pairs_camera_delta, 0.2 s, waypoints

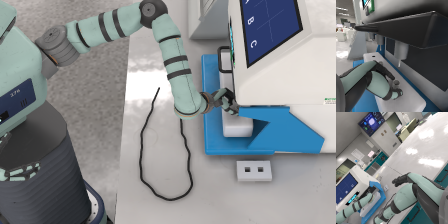R -336 89 1156, 61 -55 56, 72 68 -12, 81, tips 13 -10 103, 18 89 104, 3 90 105. L 216 -14 1568, 75 51 41, -20 78 -59, 17, tips 13 -18 105, 13 -59 106, 5 -36 62. Camera 1364, -3 -60 -80

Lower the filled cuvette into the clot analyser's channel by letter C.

R: position x=+0 y=+0 z=+0 rotation rx=-0.1 ry=+0.0 rz=+0.0 | L: position x=-11 y=-6 z=-5 grip=+1 thumb thumb_x=+0 thumb_y=+0 thumb_z=+0 index index_x=+0 index_y=+0 index_z=+0 middle middle_x=+0 middle_y=+0 middle_z=-1
